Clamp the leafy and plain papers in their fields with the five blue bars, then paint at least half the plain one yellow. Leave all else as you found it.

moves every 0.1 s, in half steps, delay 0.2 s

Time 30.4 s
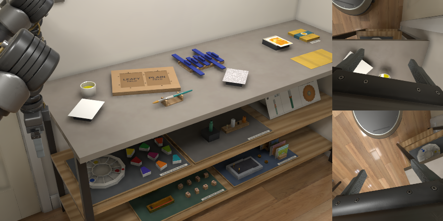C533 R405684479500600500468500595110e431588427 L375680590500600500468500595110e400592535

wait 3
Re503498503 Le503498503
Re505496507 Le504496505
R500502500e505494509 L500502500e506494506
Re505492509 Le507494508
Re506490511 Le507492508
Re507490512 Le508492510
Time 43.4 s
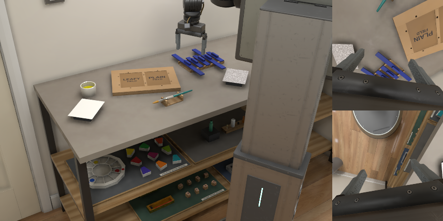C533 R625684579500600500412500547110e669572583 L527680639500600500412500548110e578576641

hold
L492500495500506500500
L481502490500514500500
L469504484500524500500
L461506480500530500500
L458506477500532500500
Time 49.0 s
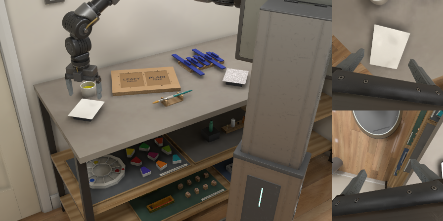C533 R625684579500600500412500547110e669572583 L421701573500600500597500476110e464591594

L501544496e487512464
L502532499e494516479
L502522499e498514488
L502512499
hold
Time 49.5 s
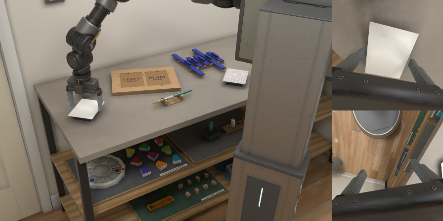C533 R625684579500600500412500547110e669572583 L421712572500600500597500476110e460593585

hold
hold
L501498502
L501496502499500498487
hold
hold
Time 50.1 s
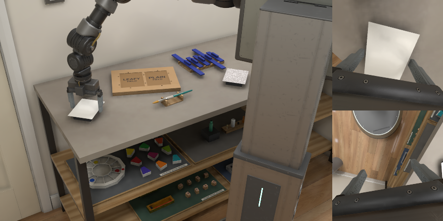C533 R625684579500600500412500547110e669572583 L421712572500600500597500476110e460593585

hold
hold
hold
L499496498
L501480497
L503460501
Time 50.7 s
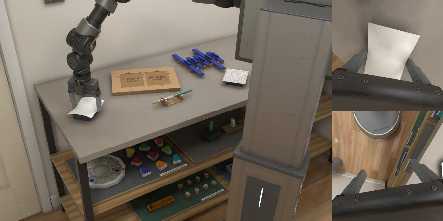C533 R625684579500600500412500547110e669572583 L421711572500600500597500476097e460593585

L507438508500498500500
L517426517500496500500e532476569
L542446540500494500500e541474579
L563474562500490500500e546474581
L571492572500488500500e551478577
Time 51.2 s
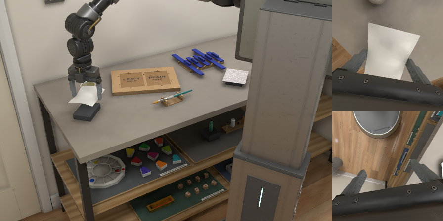C533 R625684579500600500412500547110e669572583 L426697576500600500598500479097e467588600

L573498573500488500500
L576500575499488498500
L575500573499488498500
L573498572500488500500
L573498572500488500500
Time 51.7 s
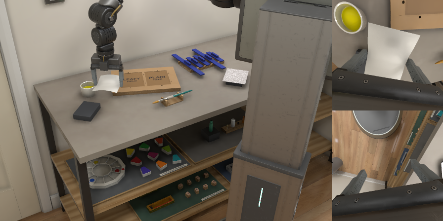C533 R625684579500600500412500547110e669572583 L446696596500600500600500490097e482582619

L574500575500490500500e568486554
L573500572500490500500e572490551
L575500573499488498500e566484542
L573498573501488497500
L573498573500488500500
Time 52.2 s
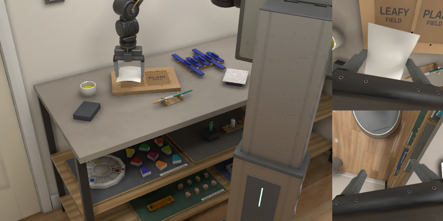C533 R625684579500600500412500547110e669572583 L466696616500600499600500501097e500577633

L572500570500488500500
L573500573500488500500
L570504570500488500500
L553524553500492500500e554520521
L533544533500496500500e547554519
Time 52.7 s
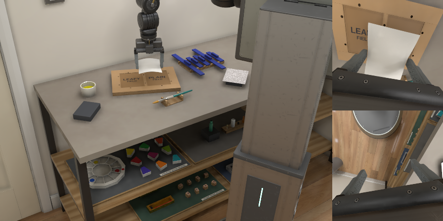C533 R625684579500600500412500547110e669572583 L486696636500600500599500513097e518573640

L516546514500498500500e537560514
L504534505e525552510
L500518500e514530503
hold
hold
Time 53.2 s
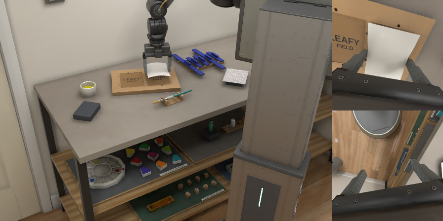C533 R625684579500600500412500547110e669572583 L490706641500600499599500515097e527586644

hold
L499514498502500499500e504522501
L499528498e513546502
L499528498e515542501
L500520500e513530500
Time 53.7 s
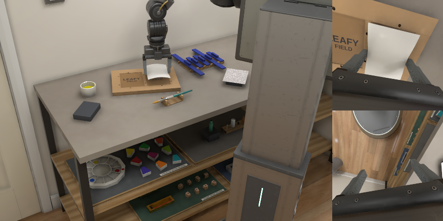C533 R625684579500600500412500547110e669572583 L490709640500600500599500515097e528591644

L500512500e513522500
L500508500501500502504e511516500
Le504506501
L500500500500500500507
hold
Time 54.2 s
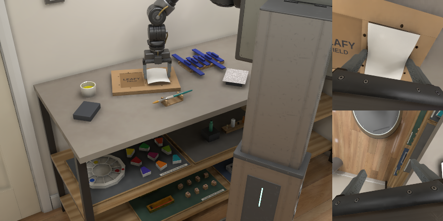C533 R625684579500600500412500547110e669572583 L490713640500600500599500515102e531596644

hold
hold
L502480499e516500503
L504460499e530488506
L513442500500502500500e531468508
L528432501500504500506e535448509
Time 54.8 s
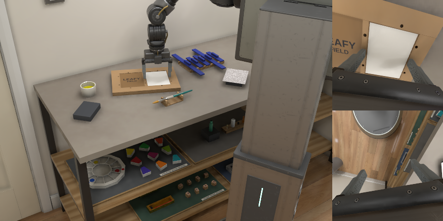C533 R625684579500600500412500547110e669572583 L490710640500600500599500515104e534595644

L558448502500508500500
L587474505500512500500
L600490506500514500500
L602494506500514500500e602498495
L599496504500514500500e609506488
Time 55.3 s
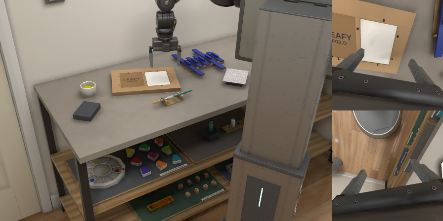C533 R625684579500600500412500547110e669572583 L505698641500600501600500508110e552585646

L599496504499514498500e604508482
L599496504499514498500e609514473
L601496504500514500500
L601496504500514500500
L598496505500514500500e591496458
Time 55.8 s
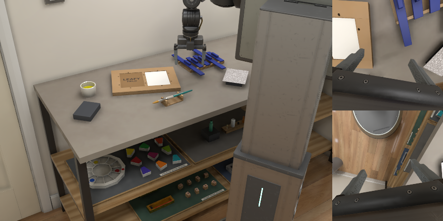C533 R625684579500600500412500547110e669572583 L532697642500600500600500494110e582587640

L599496504500514500500e596506448
L599496504500514500500e589500446
Re500502500 L600496506500514500500e576492447
L598496505499514498500
L589496504499512498500e549482459
